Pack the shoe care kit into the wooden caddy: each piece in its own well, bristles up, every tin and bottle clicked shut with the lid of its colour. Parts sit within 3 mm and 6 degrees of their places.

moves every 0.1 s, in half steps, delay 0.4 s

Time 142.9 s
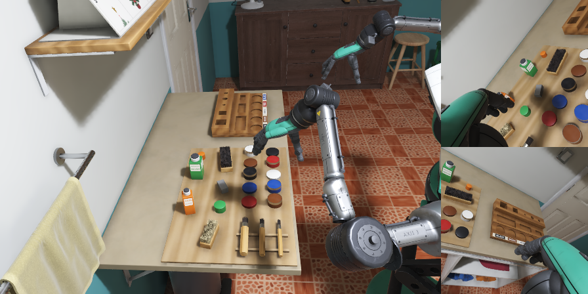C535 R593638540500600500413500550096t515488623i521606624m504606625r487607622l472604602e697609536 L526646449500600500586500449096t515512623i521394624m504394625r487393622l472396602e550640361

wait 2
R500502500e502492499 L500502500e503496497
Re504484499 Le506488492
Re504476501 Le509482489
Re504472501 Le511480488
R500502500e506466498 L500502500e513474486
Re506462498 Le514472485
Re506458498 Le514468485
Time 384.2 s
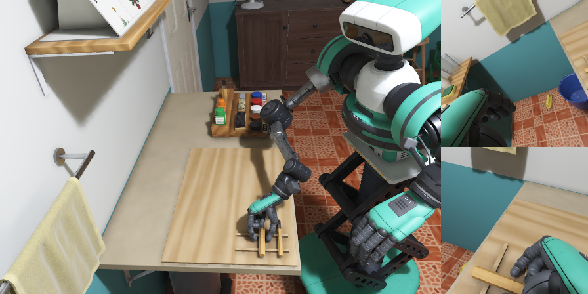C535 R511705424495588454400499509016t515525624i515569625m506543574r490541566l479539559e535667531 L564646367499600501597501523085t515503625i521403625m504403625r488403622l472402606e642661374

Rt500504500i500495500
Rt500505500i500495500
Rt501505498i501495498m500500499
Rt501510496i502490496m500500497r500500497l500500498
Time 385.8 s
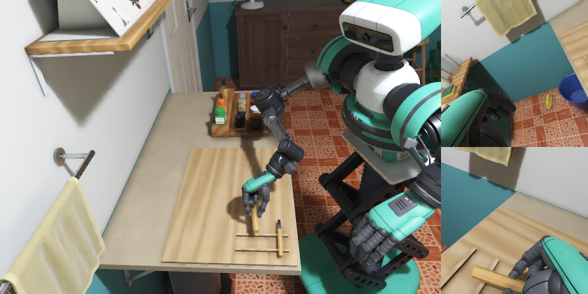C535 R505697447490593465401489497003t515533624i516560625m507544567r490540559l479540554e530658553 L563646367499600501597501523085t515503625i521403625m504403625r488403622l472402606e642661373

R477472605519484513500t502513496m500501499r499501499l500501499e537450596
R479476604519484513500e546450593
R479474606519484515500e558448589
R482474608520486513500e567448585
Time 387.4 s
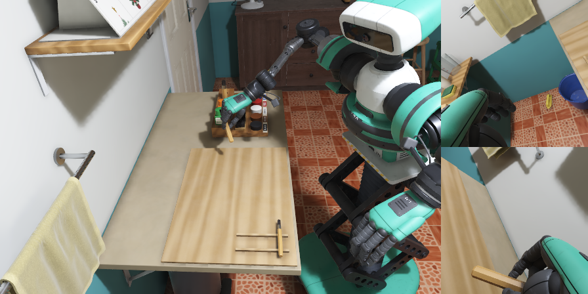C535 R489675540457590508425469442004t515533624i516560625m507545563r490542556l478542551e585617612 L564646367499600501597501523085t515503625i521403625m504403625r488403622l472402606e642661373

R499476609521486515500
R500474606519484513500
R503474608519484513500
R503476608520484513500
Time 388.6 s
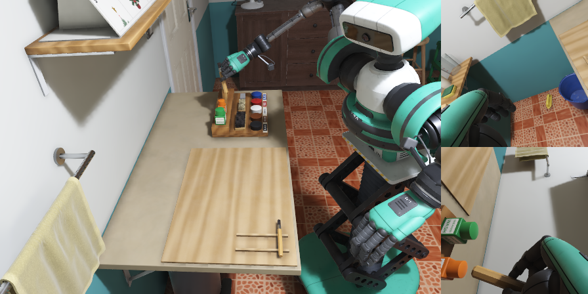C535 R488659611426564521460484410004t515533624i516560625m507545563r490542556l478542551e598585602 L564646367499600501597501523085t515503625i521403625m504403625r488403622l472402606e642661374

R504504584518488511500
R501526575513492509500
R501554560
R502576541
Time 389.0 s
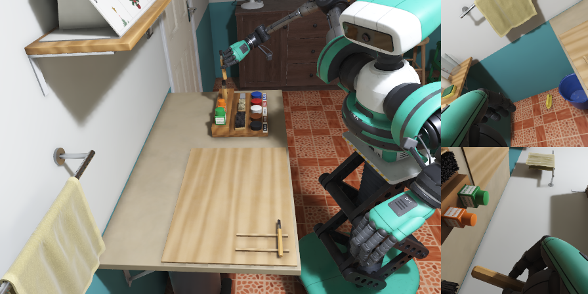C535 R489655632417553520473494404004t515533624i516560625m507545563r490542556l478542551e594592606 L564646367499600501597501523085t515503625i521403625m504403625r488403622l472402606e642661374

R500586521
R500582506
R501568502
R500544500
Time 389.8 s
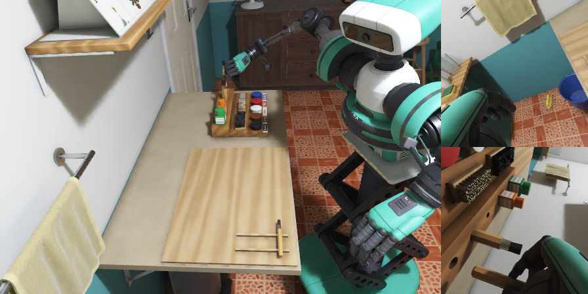C535 R490679648414547519478500402004t515533624i516560625m507545563r490542556l478542551e583612611 L563646367499600501597501523085t515503625i521403625m504403625r488403622l472402606e642661373

R500500500
hold
hold
R500500500
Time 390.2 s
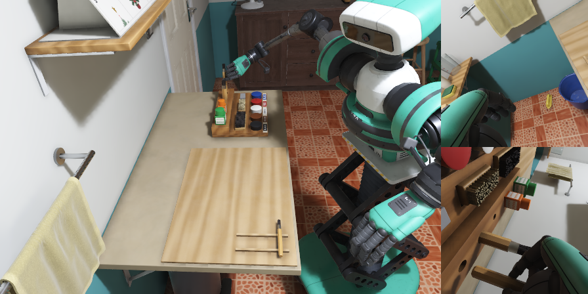C535 R490680648414547520478500403004t515533624i516560625m507545563r490542556l478542551e583612611 L564646367499600501597501523085t515503625i521403625m504403625r488403622l472402606e642661373

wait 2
R498510501
R498518499498500501500
R498522499
R500518500
R500514500
R500512500
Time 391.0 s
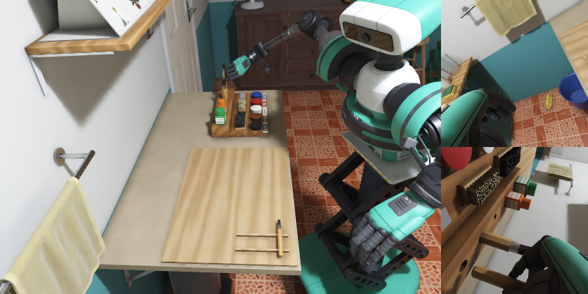C535 R489682648414547520478500403004t515533624i516560625m507545563r490542556l478542551e582613611 L564646367499600501597501523085t515503625i521403625m504403625r488403622l472402606e642661373

R500514500
R500518500
R500524500
R500530500
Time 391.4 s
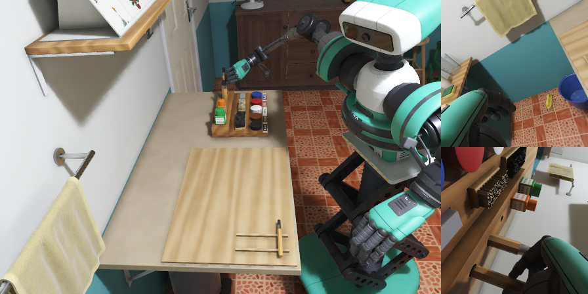C535 R489685648414547519478499403004t515533624i516560625m507545563r490542556l478542551e580615611 L564646367499600501597501523085t515503625i521403625m504403625r488403622l472402606e642661373

R500528500
R500522500
R500514500
R500510500
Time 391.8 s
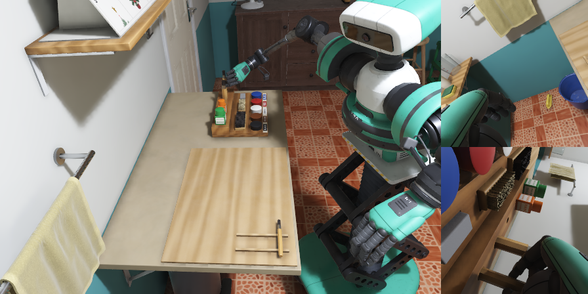C535 R489690648414547519478499402004t515533624i516560625m507545563r490542556l478542551e578619611 L564646367499600501597501523085t515503625i521403625m504403625r488403622l472402606e642661373

hold
R502502499
hold
hold
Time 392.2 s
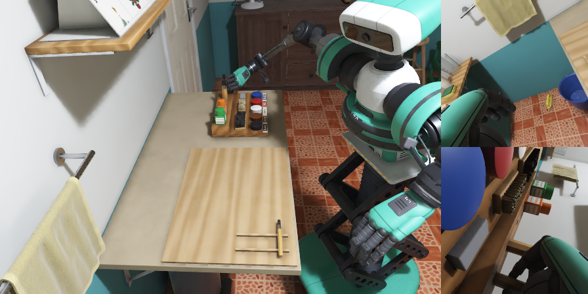C535 R489694648414547519478499402004t515533624i516560625m507545563r490542556l478542551e577621611 L564646367499600501597501523085t515503625i521403625m504403625r488403622l472402606e642661373

Rt501510497i502490496r500501500
R498502501t500503499i500497499
Rt500499500i500501500r500499500
R500502500t500499500i500501500r500499500
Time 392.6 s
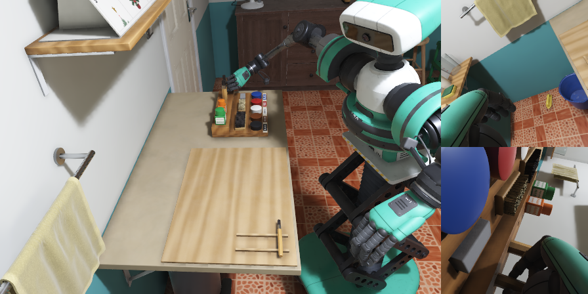C535 R489694648414547519478499403004t515533624i516560625m507545563r490542556l478542551e577621611 L564646367499600501597501523085t515503625i521403625m504403625r488403622l472402606e642661373

Rt501498500i500502500
Rt501498500i500502500
Rt501494500i500506500m500500502r500500501l500499501
R504496499t500493500i499507500m500499505r500498503
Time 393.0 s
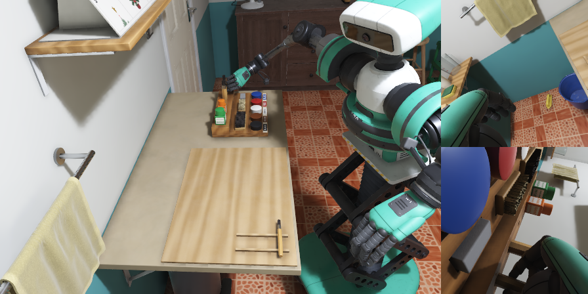C535 R489694648414547519478499403006t514532624i515561625m507545563r490542556l478542551e577621611 L564646367499600501597501523085t515503625i521403625m504403625r488403622l472402606e642661373

R517484495m500499504r500499506l501498505
R531470493m500499507r500499504l501499503
R531450493i500501500r500500503l501499506
R523432493m499500505r500500502
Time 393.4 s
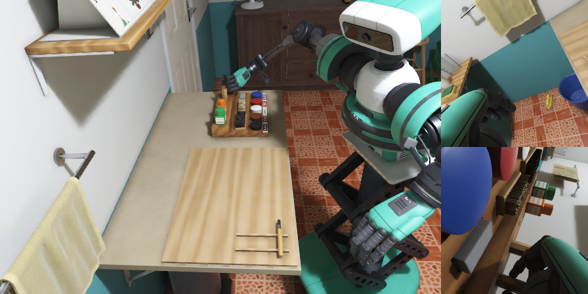C535 R489695648414547519478499403012t515528624i516565625m507545564r490542557l478541551e577621611 L564646367499600501597501523085t515503625i521403625m504403625r488403622l472402606e642661373

R509418489r500500502l500499504
R501416483m500500502r500500502l500500502
R497436461495502497500r500500502
R495462439490506495500r500500502l501500501
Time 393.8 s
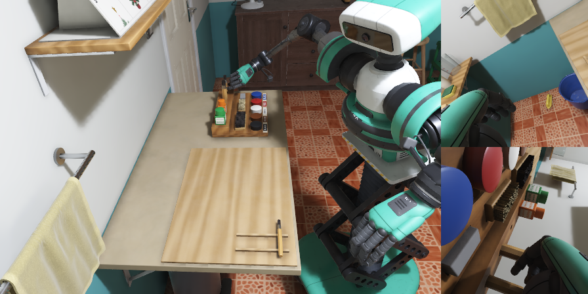C535 R495687647414547520477500403018t515524624i515570625m507543571r490540562l479540556e584610611 L564646367499600501597501523085t515503625i521403625m504403625r488403622l472402606e642661373

R494486423485510492500r500500502
R493500412482514489500
R490508403481514487500
R490512397481514485500
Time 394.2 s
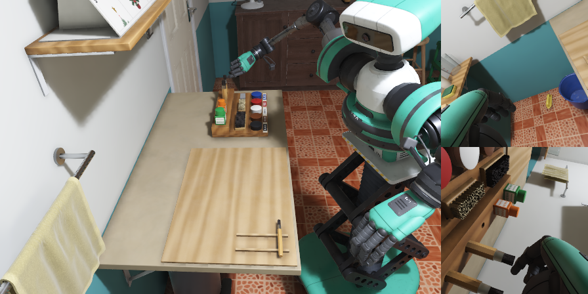C535 R495672641415549520476498403018t515524624i515570625m507543574r490540564l478539559e592599608 L564646367499600500597501523085t515503625i521403625m504403625r488403622l472402606e642661373

R492512394481514487500
R492512394481514487500
R492512394480514487500
R492512394480514487500
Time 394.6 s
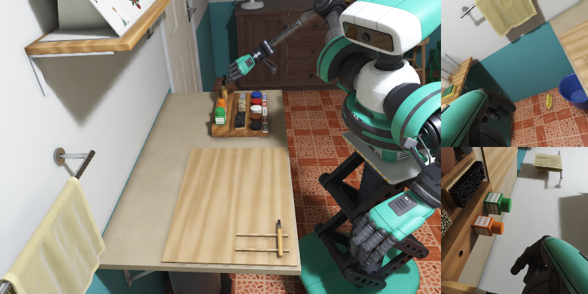C535 R494673622422558522465489407018t515524624i515570625m507543574r490540566l479539560e596592606 L564646367499600500597501523085t515503625i521403625m504403625r488403622l472402606e642661373

R492512394481514487500
R491512398482514489500
R494510416485512490500
R500508435489508491500
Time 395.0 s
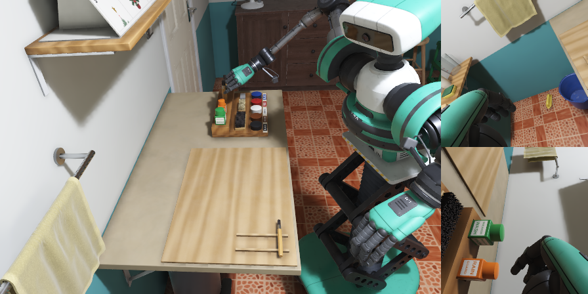C535 R492676599431569521454480414018t515524624i515570625m507543574r490540566l479539560e599592606 L564646367499600501597501523085t515503625i521403625m504403625r488403622l472402606e642661373

R501506446489506493500
R498506451490506495500
R497502470
hold
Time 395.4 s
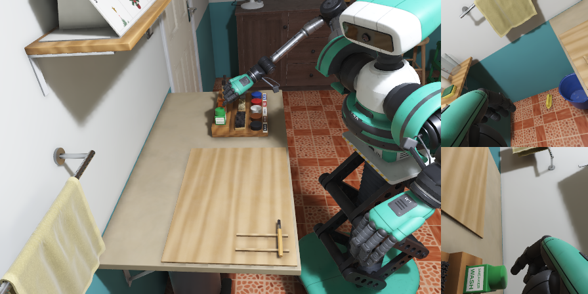C535 R491678579439577519444475421018t515524624i515570625m507543574r490540566l479539560e603605610 L563646367499600501597501523085t515503625i521403625m504403625r488403622l472402606e642661373

R499500498
hold
hold
hold
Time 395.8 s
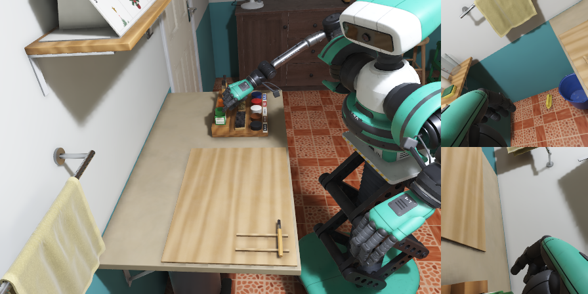C535 R491679571442580517440473424018t515524624i515570625m507543574r490540566l479539560e605617611 L564646367499600501597501523085t515503625i521403625m504403625r488403622l472402606e642661373

R500500494499502498500
R502506456492506494500e492544502
R500512416485512490500e476568505
R500512396481516487500e456570505
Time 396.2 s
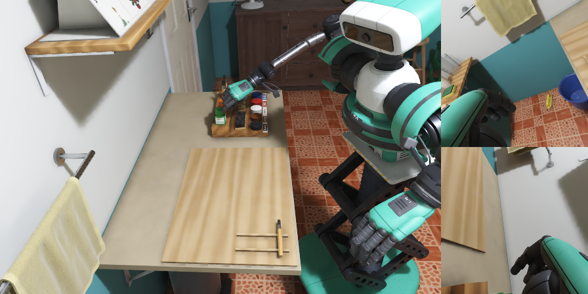C535 R491679571442580517441473424018t515524624i515570625m507543574r490540566l479539560e605617611 L564646367499600501597501523085t515503625i521403625m504403625r488403622l472402606e642661373

R501512391481516487500
R504512393481514487500
R507512396481514487500e405494497
R511512397481516487500e391474491
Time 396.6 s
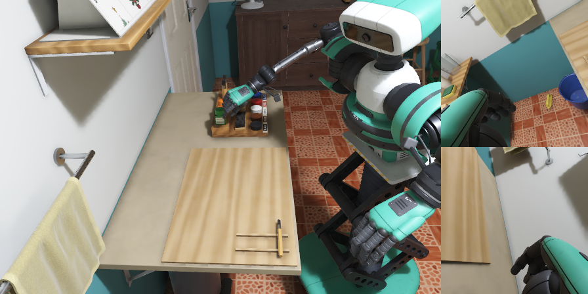C535 R491682556449585514433471432018t515524624i515570625m507543574r490540566l479539560e600629612 L564646367499600501597501523085t515503625i521403625m504403625r488403622l472402606e642661373

R513514394480516487500
R514514394480514487500
R516512393479514485500
R519512394481516485500e383488443
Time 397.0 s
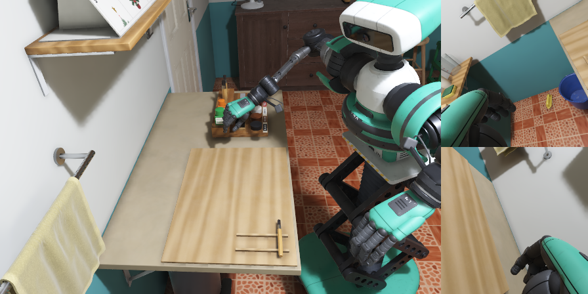C535 R493684534458590508423470444018t515524624i515570625m507543574r490540566l479539560e581629611 L564646367499600500597501523085t515503625i521403625m504403625r488403622l472402606e642661373

R519514396481516485500e390496432
R524516397481514485500e400502421
R524512399481514487500e410506414
R528512398481516487500e417508410
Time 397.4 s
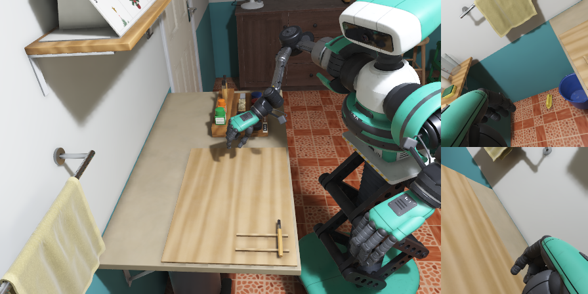C535 R496687511468595499415470457018t515524624i515570625m507543574r490540566l479539560e555624602 L563646367499600500597501523085t515503625i521403625m504403625r488403622l472402606e642661373

R529512400481516487500
R531514399481514487500
R531514401481514487500e453530405
R531514401481514487500e463530403
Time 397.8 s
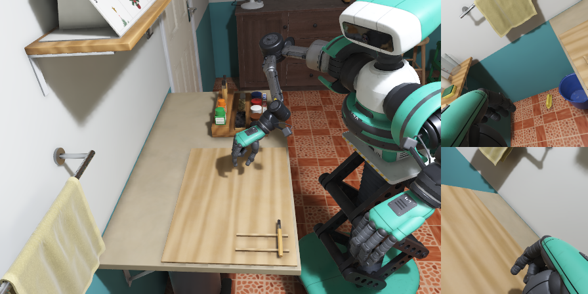C535 R502691489477597489408474471018t515524624i515570625m507543574r490540566l479539560e535625584 L563646367499600500597501523085t515503625i521403625m504403625r488403622l472402606e642661373

R533514401481514487500e472534404
R533514401481514487500e480538406
R534514402482514489500e489540407
R532514403480516489500e498540409
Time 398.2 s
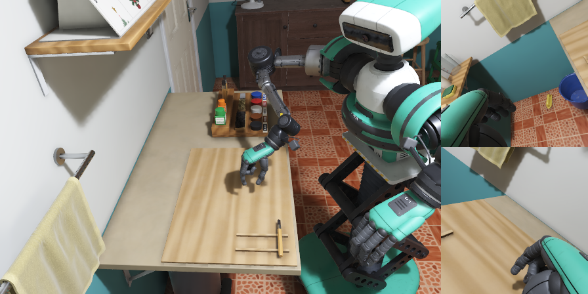C535 R509694464485596476403482486018t515524624i515570625m507543574r490540566l479539560e524631564 L563646367499600500597501523085t515503625i521403625m504403625r488403622l472402606e642661373

R532514403480516487500e505540411
R530514405481514487500e511538416
R528512412484512488500e517534422
R523510431487510491500e517526439
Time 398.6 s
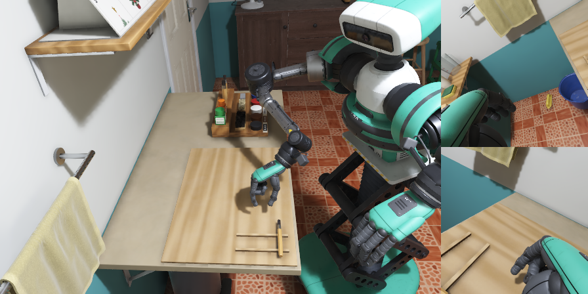C535 R516697445490594466401489497018t515524624i515570625m507543574r490540566l479539560e522639543 L563646367499600500597501523085t515503625i521403625m504403625r488403622l472402606e642661373

R519506451490508495500e514518456
R510504476
R502500493498500499500
hold
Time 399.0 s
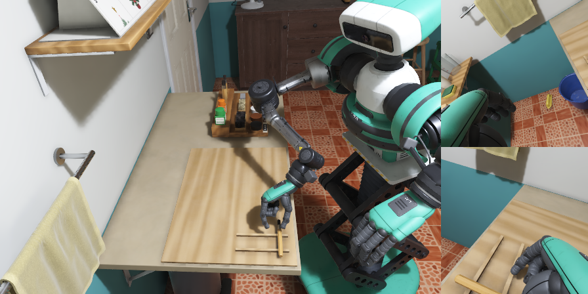C535 R522700426495590456400498508018t515524624i515570625m507543574r490540566l479539560e525646527 L563646367499600500597501523085t515503625i521403625m504403625r488403622l472402606e642661373

hold
hold
hold
hold
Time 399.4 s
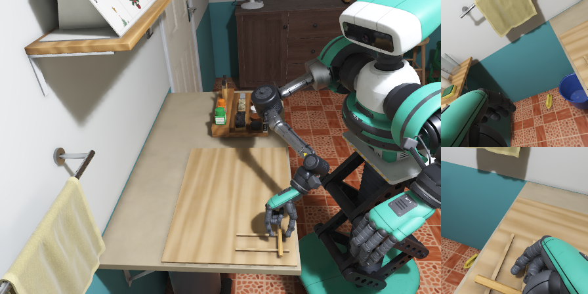C535 R523700423495589454400499509018t515524624i515570625m507543574r490540566l479539560e526648524 L563646367499600501597501523085t515503625i521403625m504403625r488403622l472402606e642661373

R502498499
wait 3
R501512502t500501500i500498500
R501524502t501505499i501494499m500501499r500500499l500500499
R499528502499500502500t500501500i500498500m500501501r500500501
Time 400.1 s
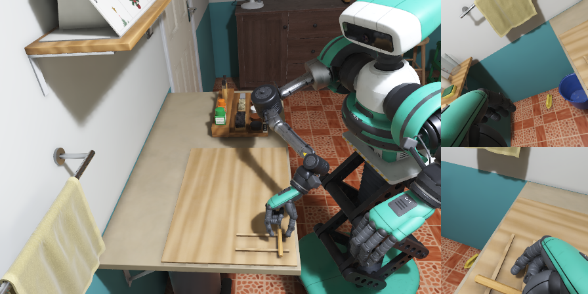C535 R523700423495589454400499509018t515524624i515570625m507543574r490540566l479539560e526648524 L564646367499600501597501523085t515503625i521403625m504403625r488403622l472402606e642661373

R500526500t500502500i500497500r500501500
R500516500t501506499i501493498m500500499r500500498l500500498
Rt500499500i500499500m499500500r500500499l500500501
Rt500499501i500503501r500500501l500500501
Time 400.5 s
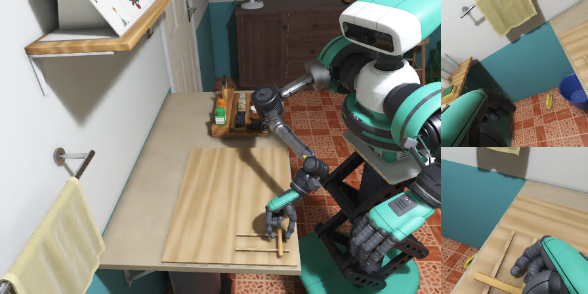C535 R523704423495588454400499509013t515526624i516566625m507544573r490540566l479539559e526650524 L564646367499600501597501523085t515503625i521403625m504403625r488403622l472402606e642661373

Ri499505501m500500501
Rt500501500i499499500r500500501
Rt500506500i500495500
Rt500506500
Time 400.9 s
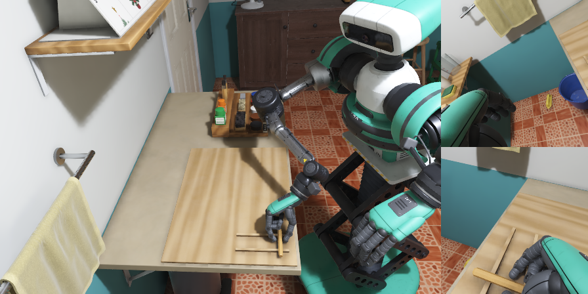C535 R523706423494588453400498509012t515527624i516565625m506544574r490540565l478539559e527651524 L564646367499600501597501523085t515503625i521403625m504403625r488403622l472402606e642661373

Ri501495500
Rt500504500i500494500
Rt500504500i500495500
Rt500505500i500495500
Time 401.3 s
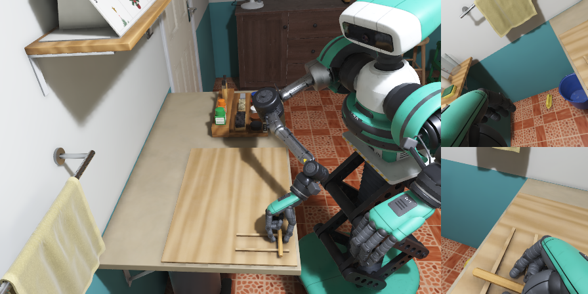C535 R523706423494588453400498509008t515530624i516563626m507544574r490540566l478539560e527651524 L564646367499600501597501523085t515503625i521403625m504403625r488403622l472402606e642661373

Rt500501499i500498499
Rt500506498i501493498m500500499r500500499l501500499
Rt501511496i502488495m500500497r500500497l501500497
R501498502t501515495i502486494
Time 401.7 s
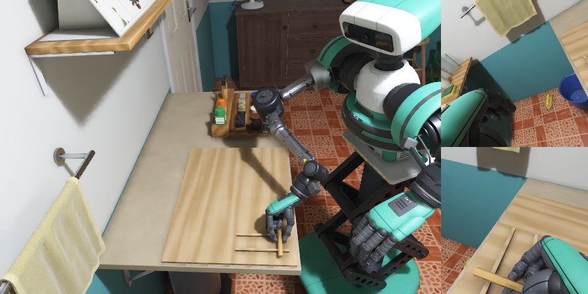C535 R523706423494588453400498509002t515534625i516558626m507544574r490540566l478539560e527651524 L564646367499600501597501523085t515503625i521403625m504403625r488403622l472402606e642661373

R498486507502498499500m500500497r500500497
R492472517503496503500i502487495m500500497r500500497l501500497e487476514
R481464543509492508500m500500497e480464537
R469464572515488510500t502514496m500500497r500500497e478458561
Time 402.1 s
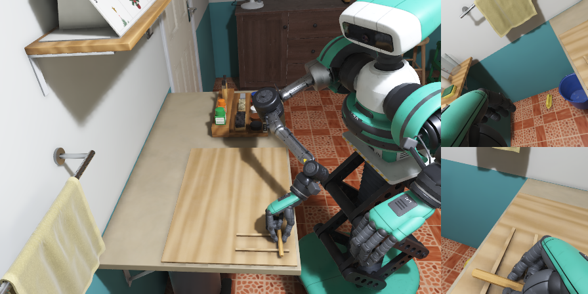C535 R523706423494588453400498509001t515534624i516556625m507544572r490540564l479539557e527651524 L563646367499600501597501523085t515503625i521403625m504403625r488403622l472402606e642661373

R463462586518486511500m500500497r500500497l500500498e480454579
R462462590520484513500e485450584
R460462591521484515500m500500497r500501497l500500498e492450586
R460462591521484515500e499448588
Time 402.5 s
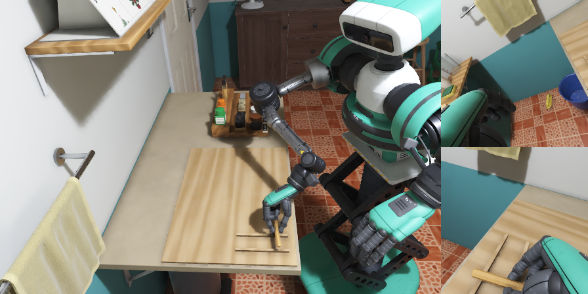C535 R519699432492591459400493503000t515535624i516557625m507544568r490540561l479539555e523644532 L564646366499600501597501523085t515503625i521403625m504403625r488403622l472402606e642661373

R462462590521484515500m500500497l500501499e508450589
R462462590520484513500e516454589
R460462591520484513500m500501498r499501499l500501499e525456591
R462464590521484515500e532462588
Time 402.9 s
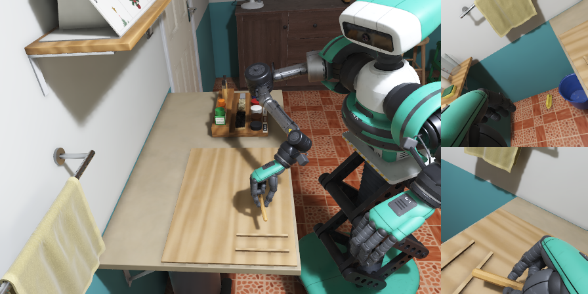C535 R511691452487595471402483490000t515535624i516557625m507544565r490541557l479539552e521634550 L563646367499600501597501523085t515503625i521403625m504403625r488403622l472402606e642661374

R462462590519484515500e543466588
R465466594521484515500r500502499l500501499e551472589
R466468596521484515500e560476591
R468468595521484515500
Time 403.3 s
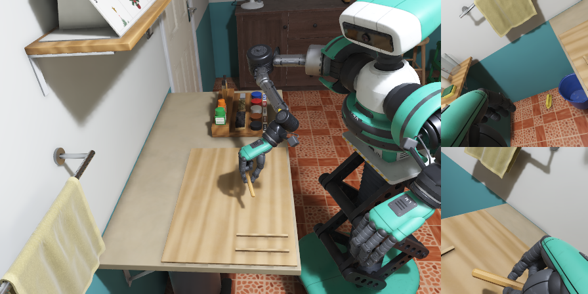C535 R502684472480597484406476476001t515535624i516557625m507545563r490541557l478541551e526624570 L563646367499600501597501523085t515503625i521403625m504403625r488403622l472402606e642661374

R472470596521482515500
R473472598521482515500
R476476601521484515500
R480478602521484515500
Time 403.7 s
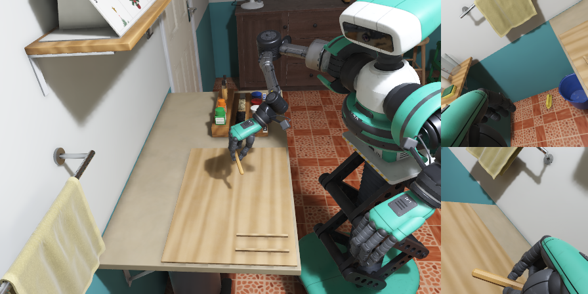C535 R494677493470595495413471461001t515535624i516557625m507545563r490543556l478541551e539620589 L564647367499600501597501523085t515503625i521403625m504403625r488403622l472402606e642662373

R483480603522484517500
R483482605522484517500
R487484604523482516500
R489486605523482514500t503514495
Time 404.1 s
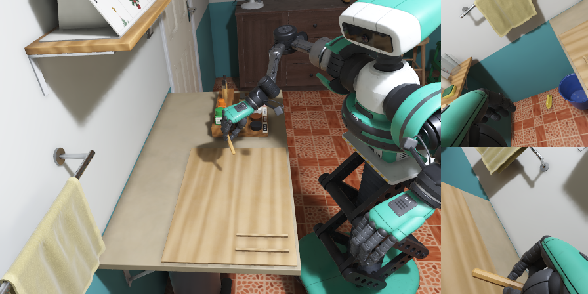C535 R489671514460592505422469445001t515535624i516557625m507545563r490543556l478542551e559622604 L564646367499600501597501523085t515503625i521403625m504403625r488403622l472402606e642661373

R492488607521484515500e600522512
R494490608521484515500e592516508
R498492607521482515500e584502502
R501498608523482514500e575488499 Le503496503
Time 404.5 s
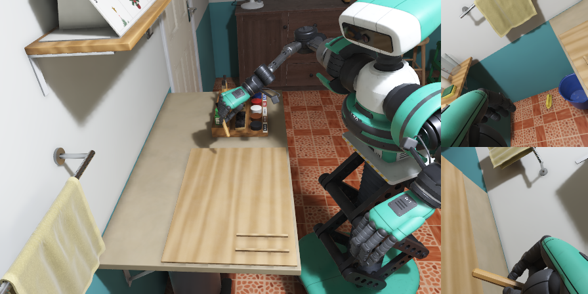C535 R486667536449585513433471431001t515535624i516557625m507545563r490543556l478542551e581627612 L564646367499600501597501523085t515503625i521403625m504403625r488403622l472402606e642661373

R502496606522484517500e563476494
R503502603521484515500e555474494
R503498603521486515500e545500491
R503496603521486515500e538536489
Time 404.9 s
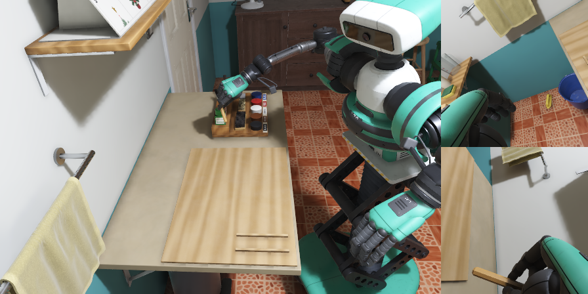C535 R485665559438577518446475420001t516535624i516557625m507545563r490543556l478542551e600628612 L564646367499600501597501523085t515503625i521403625m504403625r488403622l472402606e643661374

R507500602521484515500e533562486
R508500604521482515500
R506502607523482514500
R505502607523482514500
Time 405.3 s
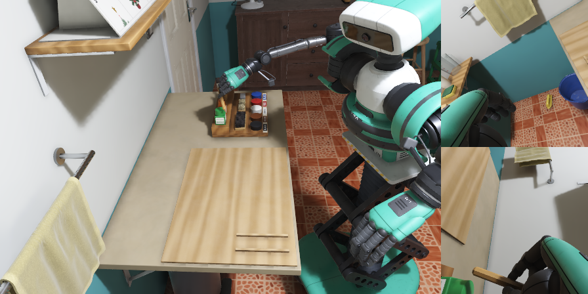C535 R485665582429566522457483412001t516535624i516557625m507545563r490543556l478542551e610629610 L563646367499600501597501523085t515503625i521403625m504403625r488403622l472402606e642661374

R505504594521484515500
R505510574519484513500
R502532556515490508500
R499558540
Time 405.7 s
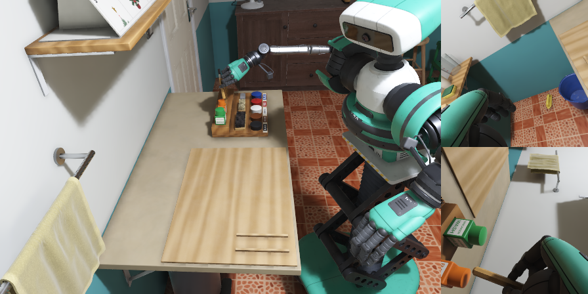C535 R486665604419555521470493405001t516535624i516557625m507545563r490543556l478542551e613642607 L564646367499600501597501523085t515503625i521403625m504403625r488403622l472402606e642661373

R500566523
R501556510500500500500
R501536502
hold
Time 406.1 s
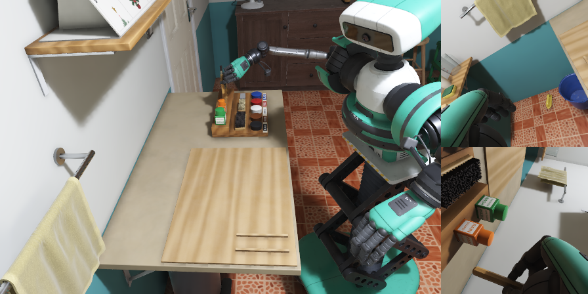C535 R486671617414547519478500402001t516535624i516557625m507545563r490543556l478542551e610648606 L564646367499600501597501523085t515503625i521403625m504403625r488403622l472402606e642661373

hold
hold
R500510500501500502500
R498518499501500504500
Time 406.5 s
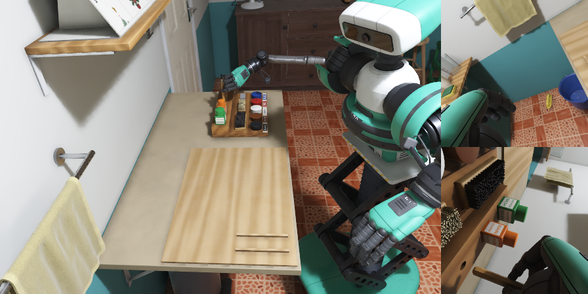C535 R486679618414547519478500402001t516535624i516557625m507545563r490543556l478542551e610650605 L564646367499600501597501523085t515503625i521403625m504403625r488403622l472402606e642661373

R498520499
R500518500
R501514502
R500510500
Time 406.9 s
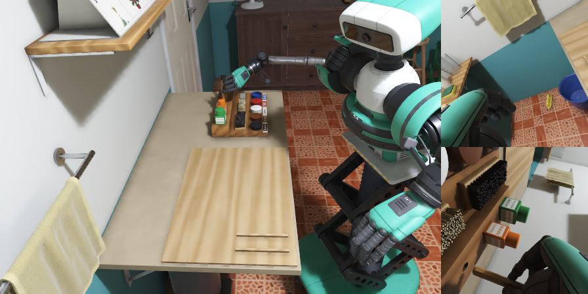C535 R486681618413546520478500402001t516535624i516557625m507545563r490543556l478542551e610652605 L564646367499600501597501523085t515503625i521403625m504403625r488403622l472402606e642661373

R500514500
R500520500
R500524500
R500528500
